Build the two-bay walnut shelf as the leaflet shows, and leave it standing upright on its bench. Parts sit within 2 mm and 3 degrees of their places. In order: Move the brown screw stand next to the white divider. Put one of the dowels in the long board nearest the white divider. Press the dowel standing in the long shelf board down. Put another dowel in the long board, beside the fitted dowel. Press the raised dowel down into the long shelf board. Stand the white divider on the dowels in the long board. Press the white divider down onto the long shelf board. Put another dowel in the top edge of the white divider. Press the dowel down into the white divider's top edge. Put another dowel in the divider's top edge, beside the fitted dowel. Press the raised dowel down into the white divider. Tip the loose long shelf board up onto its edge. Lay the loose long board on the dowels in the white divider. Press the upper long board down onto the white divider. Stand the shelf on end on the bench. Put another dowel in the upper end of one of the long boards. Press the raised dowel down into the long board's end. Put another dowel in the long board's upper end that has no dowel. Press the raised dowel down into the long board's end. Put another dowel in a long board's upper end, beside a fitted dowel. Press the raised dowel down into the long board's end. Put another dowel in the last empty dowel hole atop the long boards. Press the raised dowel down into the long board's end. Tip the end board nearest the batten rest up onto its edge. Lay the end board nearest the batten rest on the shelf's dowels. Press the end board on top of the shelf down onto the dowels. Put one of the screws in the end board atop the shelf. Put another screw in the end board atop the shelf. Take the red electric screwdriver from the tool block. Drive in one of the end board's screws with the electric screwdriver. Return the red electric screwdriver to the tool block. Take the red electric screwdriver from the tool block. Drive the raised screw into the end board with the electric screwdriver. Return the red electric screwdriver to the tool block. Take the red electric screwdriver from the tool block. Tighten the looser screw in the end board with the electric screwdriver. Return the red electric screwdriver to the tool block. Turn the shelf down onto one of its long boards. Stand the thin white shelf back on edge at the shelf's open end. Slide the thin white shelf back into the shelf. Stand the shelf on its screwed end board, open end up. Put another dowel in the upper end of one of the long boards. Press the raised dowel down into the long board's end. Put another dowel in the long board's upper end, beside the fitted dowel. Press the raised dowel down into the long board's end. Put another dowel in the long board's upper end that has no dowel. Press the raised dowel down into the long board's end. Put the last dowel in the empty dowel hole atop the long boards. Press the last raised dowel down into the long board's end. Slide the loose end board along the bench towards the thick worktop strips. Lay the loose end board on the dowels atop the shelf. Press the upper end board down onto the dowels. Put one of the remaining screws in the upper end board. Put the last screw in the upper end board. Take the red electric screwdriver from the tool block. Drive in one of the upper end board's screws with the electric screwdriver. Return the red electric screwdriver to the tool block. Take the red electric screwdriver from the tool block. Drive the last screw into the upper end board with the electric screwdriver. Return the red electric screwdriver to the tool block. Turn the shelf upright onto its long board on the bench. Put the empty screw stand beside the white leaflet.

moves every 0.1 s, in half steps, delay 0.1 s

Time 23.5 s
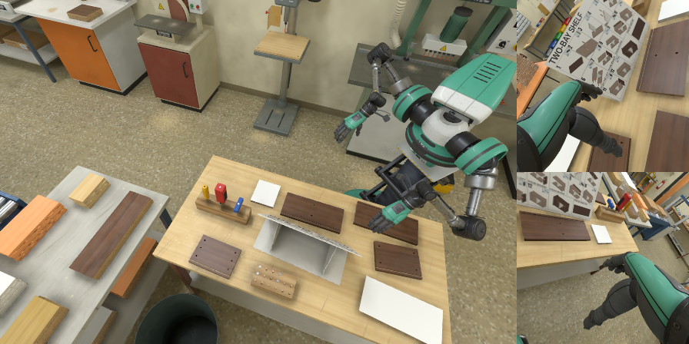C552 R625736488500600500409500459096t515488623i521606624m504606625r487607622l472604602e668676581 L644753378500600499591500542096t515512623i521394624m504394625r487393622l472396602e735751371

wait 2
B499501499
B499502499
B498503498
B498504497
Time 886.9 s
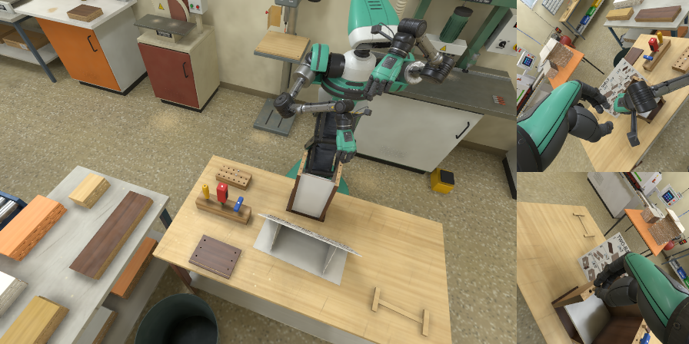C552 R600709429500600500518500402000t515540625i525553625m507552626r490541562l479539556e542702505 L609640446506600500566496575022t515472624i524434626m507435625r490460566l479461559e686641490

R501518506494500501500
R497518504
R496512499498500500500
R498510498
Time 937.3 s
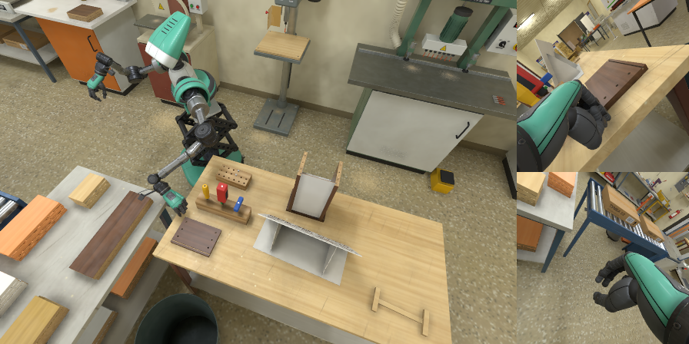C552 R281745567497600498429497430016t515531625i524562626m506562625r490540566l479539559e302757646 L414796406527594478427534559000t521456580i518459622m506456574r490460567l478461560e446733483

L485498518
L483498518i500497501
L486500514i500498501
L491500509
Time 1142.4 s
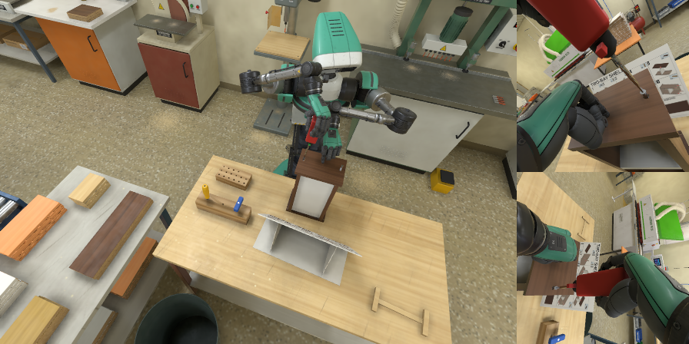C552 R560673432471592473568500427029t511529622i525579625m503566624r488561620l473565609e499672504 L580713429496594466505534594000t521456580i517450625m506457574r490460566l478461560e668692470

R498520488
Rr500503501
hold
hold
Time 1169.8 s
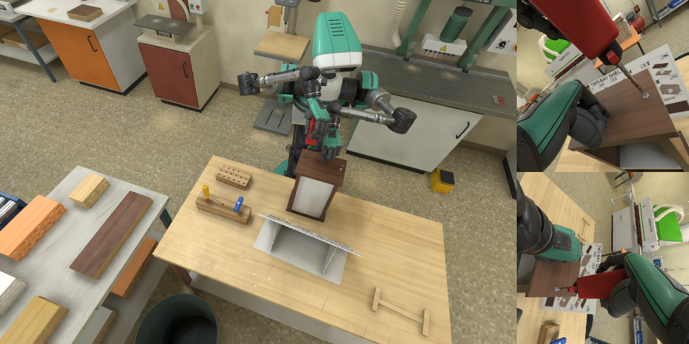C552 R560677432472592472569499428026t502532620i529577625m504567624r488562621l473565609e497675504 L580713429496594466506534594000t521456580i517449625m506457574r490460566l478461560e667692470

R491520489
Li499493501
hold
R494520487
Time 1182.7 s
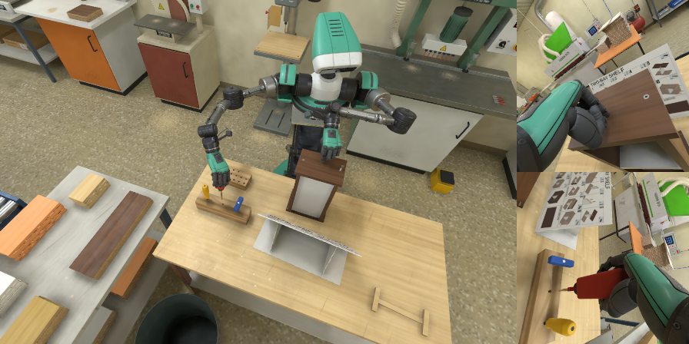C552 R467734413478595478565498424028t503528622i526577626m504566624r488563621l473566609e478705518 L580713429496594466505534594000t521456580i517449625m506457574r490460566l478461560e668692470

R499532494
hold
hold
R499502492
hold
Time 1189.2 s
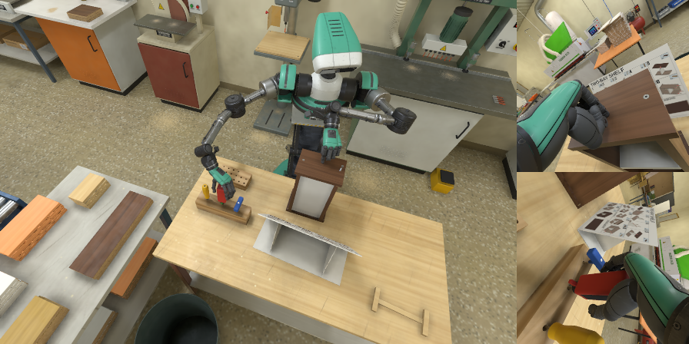C552 R468759415485591460594501466062t515509624i521586625m504586625r487586621l473588609e480714516 L580713429496594466505534594000t521456580i517449625m506457574r490460566l478461560e668692470

hold
R499506494
R499506494
Li499494501
hold
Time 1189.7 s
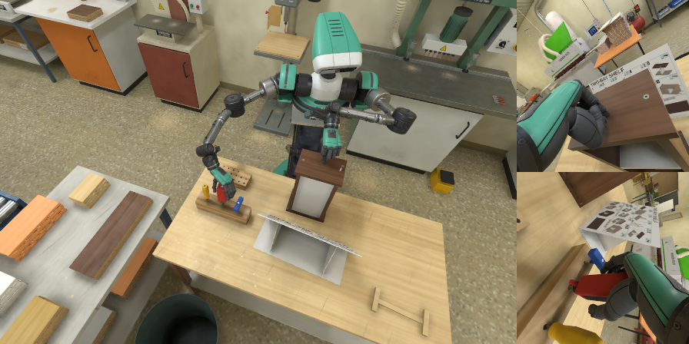C552 R469759415483590460594503466062t515509624i521586625m504586625r487586621l473588609e479714517 L580713429496594466505534594000t521456580i517449625m506457574r490460566l478461560e668692470

Rt500503500i500497500m500497500r500497500l500497500
Rt500506500i500495500m500495500r500495500l500495500
Ri500495500r500495500l500495500
Rt500505500i500495500m500495500r500495500l500496500
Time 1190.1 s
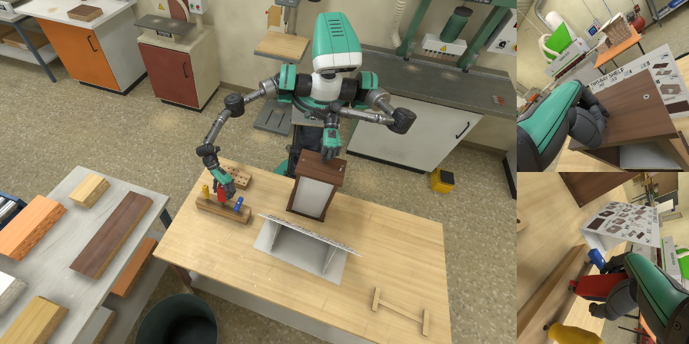C552 R469759415483590460594503466053t515513624i521581625m504582625r487582621l473583609e479714517 L580713429496594466505534594000t521456580i517449625m506457574r490460566l478461560e668692470

Rt500504500i500495500m500495500r500495500l500495500
Rt500504500i500495500m500495500r500495500
Rt500504500i500495500m500496500r500495500l500496500
Rt500504500i500495500m500496500r500495500l500496500
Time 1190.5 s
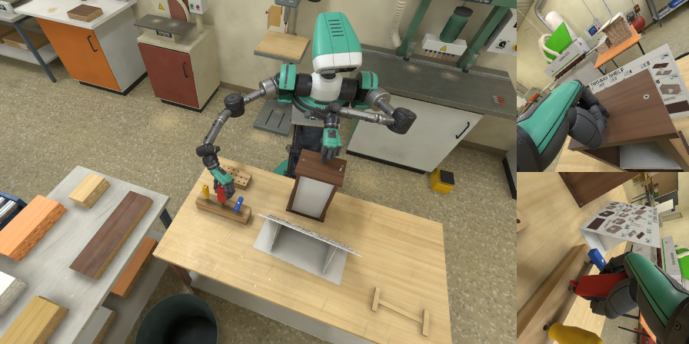C552 R469759415483590460594503466043t515518624i521575625m504576625r487576621l473578609e479714517 L580713429496594466505534594000t521456580i517449625m506457574r490460566l478461560e668692470

Rt500504500i500495500m500496500r500496500l500495500
Rt500499500i500498500m500501500r500496500l500496500
Rt500504500m501500500r500497500l500497500
Rt501510498i500497499m500499499l500498500
Rt501514498i500495499m500497500
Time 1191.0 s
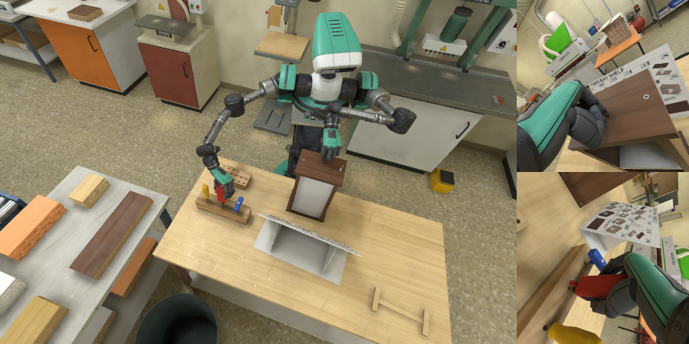C552 R469759415483590460594503466041t515518625i521573625m504575625r487571621l473572609e479714517 L580713429496594466505534594000t521456580i517449625m506457574r490460566l478461560e668692470

hold
Rt500512498i500492499m500495499r500498500l500498500
hold
hold
R499480492r500497499 L499526490
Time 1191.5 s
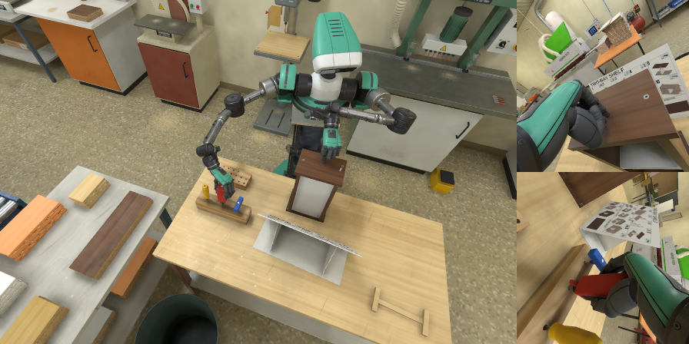C552 R469759415483590460594503466038t515521624i521573625m504574625r487571622l473570609e479714517 L580713429496594466505534594000t521456580i517449625m506457574r490460566l478461560e668692470

R499454492 L499510494
R499434492 L499492496
R500426498e499468494 L496480501i499493501
R502416502e501462494 L483478510i499495501
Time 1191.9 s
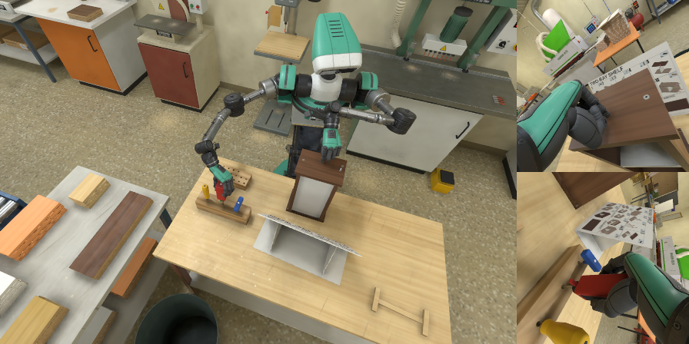C552 R468750414483590461594503466038t516520624i521573625m504574625r487570621l473570609e479710516 L580712428498595469506531595000t521456580i517448626m506457574r490460566l478461560e666691470

R508410503 L469486518i500502499
R529410494500502500500 L465496518i501504499
R553410483500506500500 L468500512
R568410477500508500500 L481502506
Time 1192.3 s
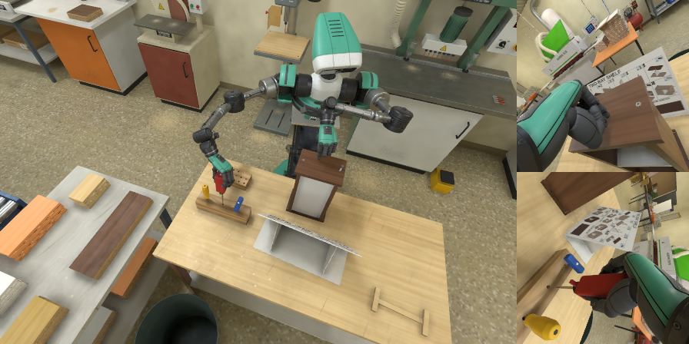C552 R472731413483590461594503465038t516520624i521573626m504574625r487570621l473570609e480703514 L573710431498595469506531595000t521456580i517452624m506457574r490460566l478461560e659689469

R574412476500508500500t498512497r501499500
R578414478500508500500
R577414482500510500500e521458479
R577414484498510500500
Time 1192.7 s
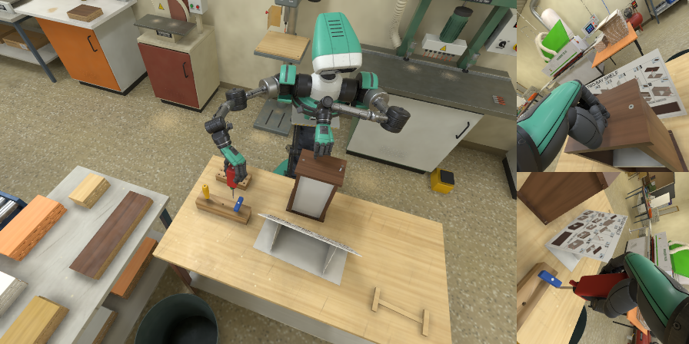C552 R488713408480591462591503459038t515520624i521572626m504574625r488570621l473570609e484696509 L572710432498595469506531595000t521456580i517452625m506457574r490460566l478461560e659689469

R577414486498510500500
R580416488500508500500
R582416491500508500500 L500500500
R581416495500508500500
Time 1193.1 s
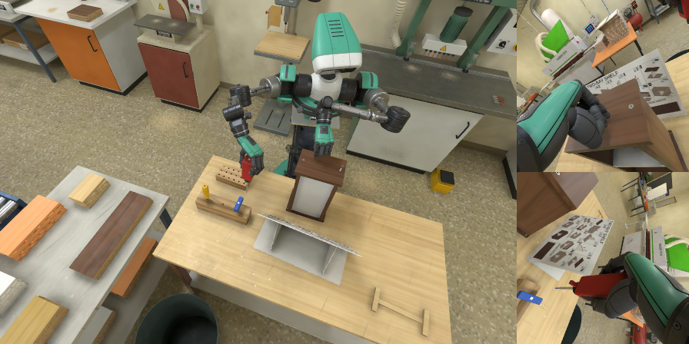C552 R504695405478591464588503453038t515520624i521572626m504574625r488570621l473570609e491687504 L572710432498595469506531595000t521456580i517452625m506457574r490460566l478461560e659689469

R581416497498510500500
R583418499498510500500
R583418499500510498500
R585418499500508500500e569442483
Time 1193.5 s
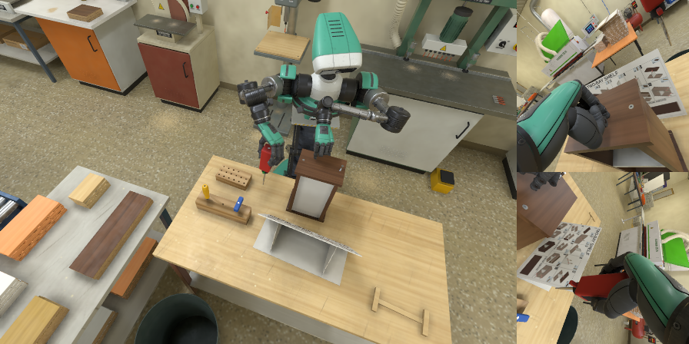C552 R521678404476590465585502447038t515520624i521572626m504574625r488570621l473570609e502677498 L572710432498595469506531595000t521456580i517452625m506457574r490460566l478461560e658689469

R587420499500508500500e576440490
R591426502498510500500
R594434506498510500500
R599444513500510500500
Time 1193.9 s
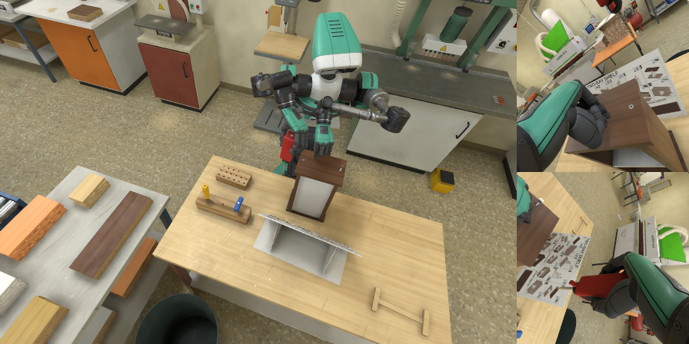C552 R540662404474591467581502441038t515520624i521572626m504574625r488570621l473570609e519666496 L572710432498595469506531595000t521456580i517452625m506457574r490460566l478461560e658689469

R605454518500512500500
R608468522498512500500
R609478527498512500500
R609488531500512500500
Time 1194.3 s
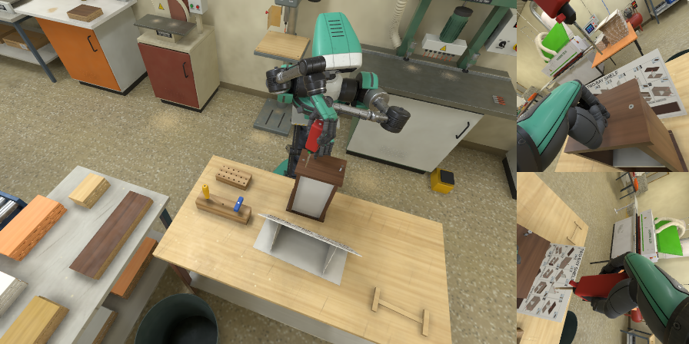C552 R562654408472591469576501435038t515520624i521572626m504574625r488570621l473570609e532660496 L572710432498595469506531595000t521456580i517452625m506457574r490460566l478461560e658689469

R611494533500512500500e551484509
R611496533500512498500e555484511
R609498533500512498500e563486514
R591506528500510500500e550488515
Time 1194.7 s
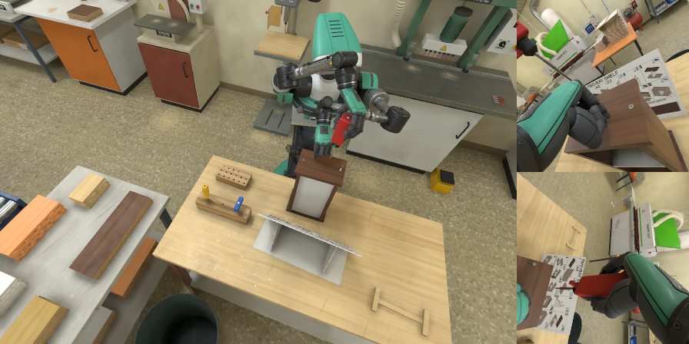C552 R585653414470591472569501428038t515520624i521572625m504574625r488570621l473570609e545657498 L572710432498595469506531595000t521456580i517452625m506457574r490460566l478461560e658688469

R570518521500506500500e527496510
R539532513498504498500
R513542506
R496528499
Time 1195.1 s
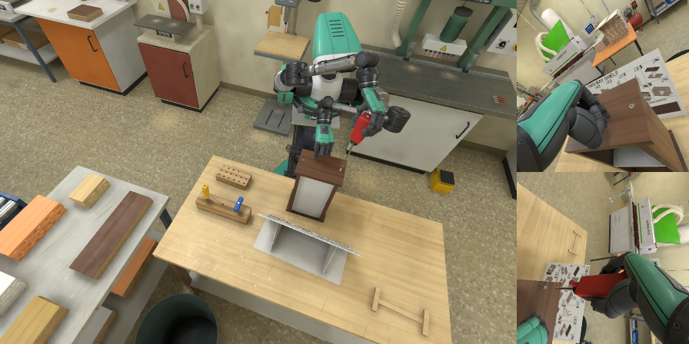C552 R599658418469591473566500425038t515520624i521572626m504574625r488570621l473570609e544657498 L572710432498595469506531595000t521456580i517452625m506457574r490460566l478461560e659689469

R496508499
hold
hold
hold
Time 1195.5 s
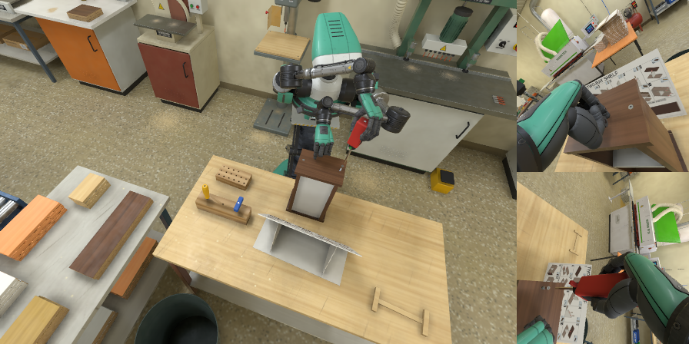C552 R598660418469591473566500425038t515520624i521572626m504574625r488570621l473570609e543658497 L572710432498595469506531595000t521456580i517452625m506457574r490460566l478461560e659689469

hold
R497496504
R499494506
R501492508
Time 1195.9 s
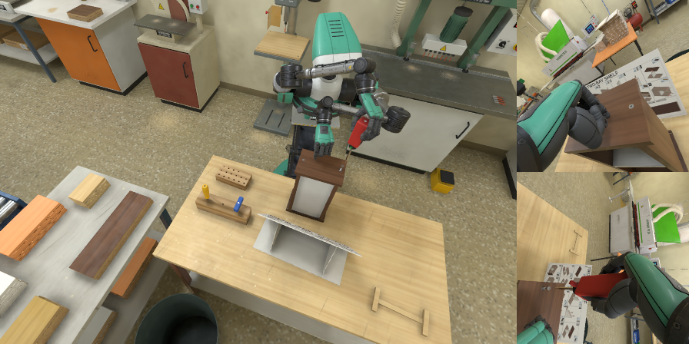C552 R598660418469591473566500425038t515520624i521572626m504574625r488570621l473570609e543658497 L572710432498595469506531595000t521456580i517452625m506457574r490460566l478461560e659689469

R501494508
hold
hold
hold
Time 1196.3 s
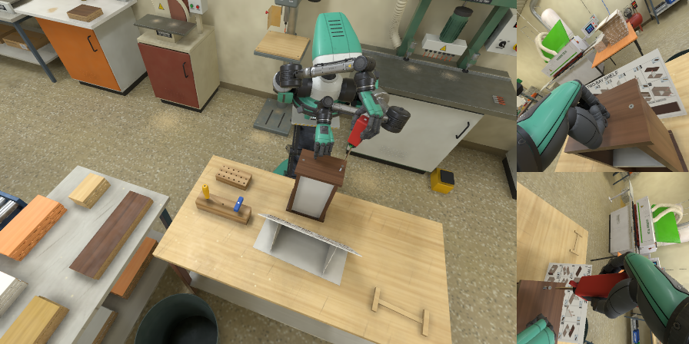C552 R598660419469591473566500425038t515520624i521572626m504574625r488570621l473570609e542657498 L572710432498595469506531595000t521456580i517452625m506457574r490460566l478461560e659689469

L500510500
L500522500
L500526498
L500524498
